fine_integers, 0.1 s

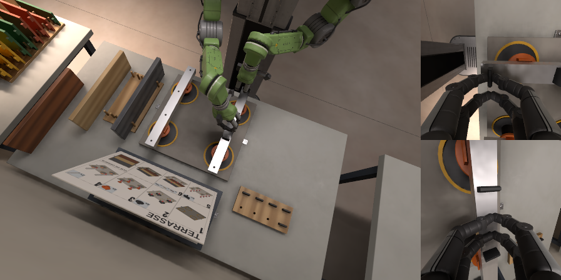R 456 65 917, 1 41 -91, 0 91 41, 0, tips 19 0 144, 18 8 147, -18 7 146, -18 -2 144. L 262 44 931, -4 -1 -100, 100 0 -4, 2, tips 19 7 146, 18 -11 146, -18 -4 145, -18 5 145. Base. Camera 821 72 1691, -33 -8 -94, -39 92 6
45623,6510,91721,36,30666,6605,0,1879,-41,14373,1842,823,14702,-1842,688,14623,-1842,-225,14415,26157,4440,93134,-22033,-22007,552,175,1857,710,14563,1842,-1065,14575,-1842,-428,14529,-1842,521,14515,0,0,0

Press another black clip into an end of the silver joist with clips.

45494,6522,91199,26,30729,6539,0,1875,2035,13015,1842,-3059,11973,-1842,-2932,12098,-1842,2914,12163,26130,4439,92802,-22034,-22008,558,0,1856,-1711,13092,1842,2472,12405,-1842,2875,12204,-1842,-2721,12274,7,18,-1
